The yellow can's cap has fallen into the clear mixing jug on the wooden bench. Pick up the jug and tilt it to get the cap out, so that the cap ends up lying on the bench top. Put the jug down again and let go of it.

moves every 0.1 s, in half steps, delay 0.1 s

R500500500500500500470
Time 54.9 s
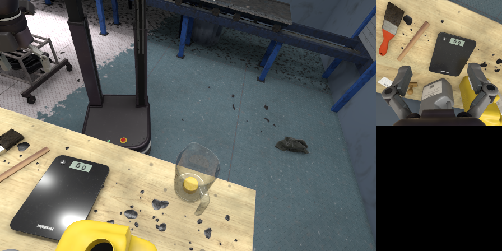C549 R421586352500600500599500513070e421537377

R509500499497500500500
R525500497494500499500
R550500494489500498500
R575498490483500497500
R593496489480500497500
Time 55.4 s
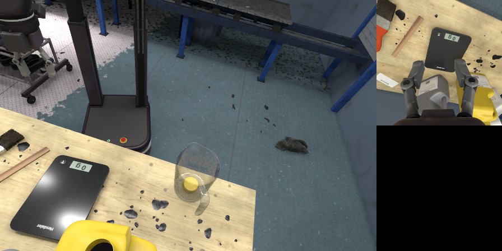C549 R431586351501600492599500513040e429537380

R601494489478500496500
R602492488478500496500
R602492488478500496500
R602490488475500496500
R603488489475500496500
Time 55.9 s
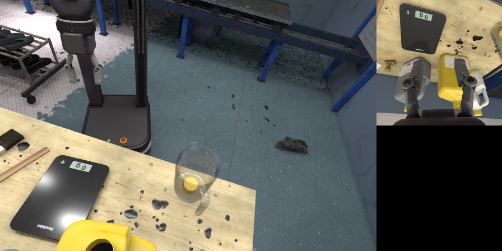C549 R459584348503596471599500513040e451537386

R603486489478500496500
R603484489478500496500
R602482488476498495500
R602480490476498495500
R601480493478500496500
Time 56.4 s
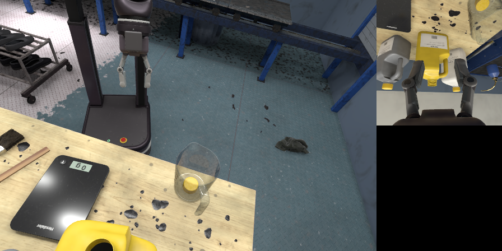C549 R487580345507587451599500514040e474537392

R601478493478500496500
R601476493478500496500
R600474494478500496500
R601474496475500496500
R599474497475498496500
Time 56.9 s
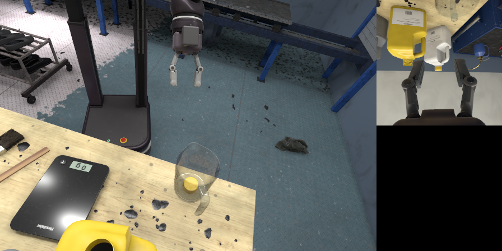C549 R515573344509574433599500513040e497537397

R598472498478498496500
R593472499480500497500
R576476499483500497500
R552484500488500497500
R527490500493500497500
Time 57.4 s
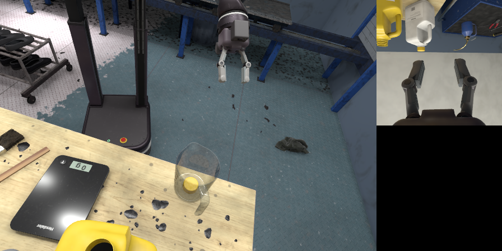C549 R537567343511561422599500513040e516537401

hold
hold
hold
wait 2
R500506500e500506500
R500516500e500516500
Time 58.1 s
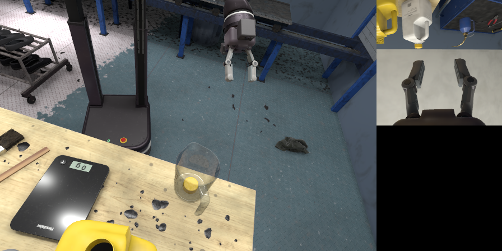C549 R539567344511560421599500514040e517538401

R500528500e500528500
R500536500e500536500
R500546500e500540497
R500554500e500544497
R500556500e500544497
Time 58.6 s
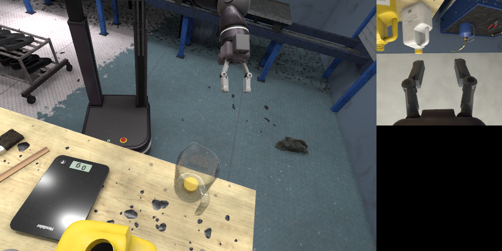C549 R539577344511561422599500514040e517547401

R500554500e500544497
R500554500e500544497
R500552500e499544498
R500550500e500544500
R500550500e500544500
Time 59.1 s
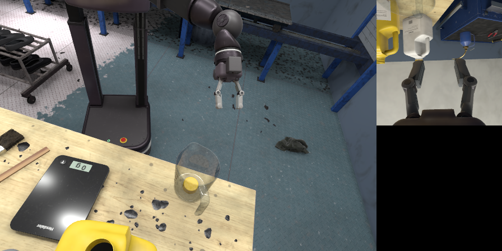C549 R539590344511562422599500514040e517560401

R500552500e499544498
R500552500e499544498
R500550500e500544500
R500552500e499544498
R500550500e500544500
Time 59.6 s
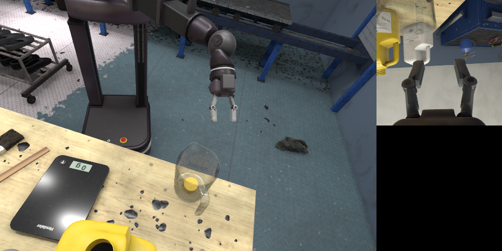C549 R539603344511562422599500514040e517572401

R499552498e499544498
R500550500e500544500
R500552500e500544500
R500552500e500544500
R500546500e500544500
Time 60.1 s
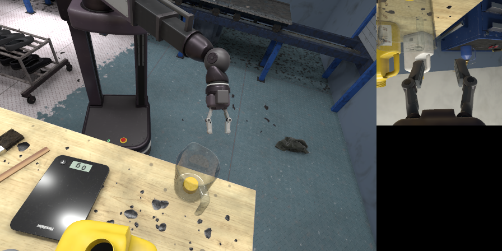C549 R539615344511562422599500514040e517585401

R500538500e498544504
R500528500e500532503
R500514500e500516500
hold
hold
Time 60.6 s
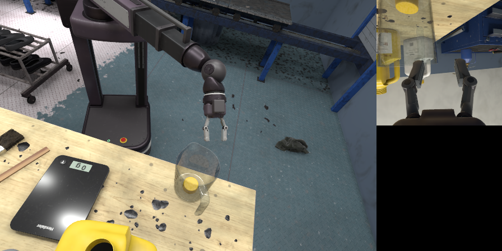C549 R539621344511560421599500514040e517592401

R501492492496500501500
R501484482490500500500
R502476469483498497500
R501474457482498499500
R500482448489500498500
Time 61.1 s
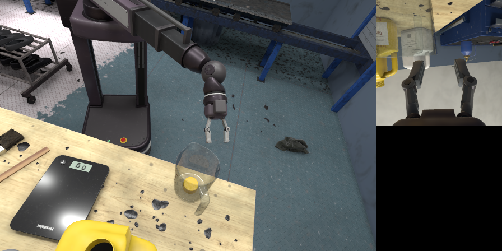C549 R539617337512551415599500515040e517592398

R500496446497500500500
R502514449510500500500
R504528458520500503500
R504532468524500505500
R504530478522500504500
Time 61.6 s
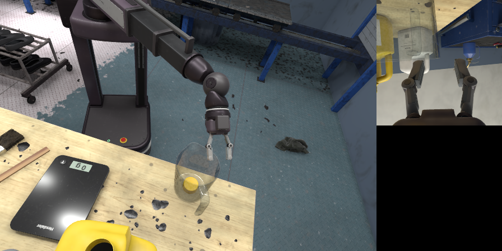C549 R540621325511560421599501514040e519592384

R502522486518500501500
R501514492511500502500
R500506497506500501500
hold
R500500500
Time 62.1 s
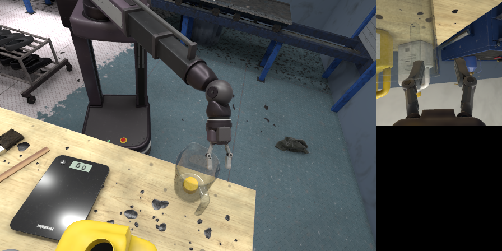C549 R540625323510567427599500514040e520592379

R500500500500500500460
hold
hold
hold
hold
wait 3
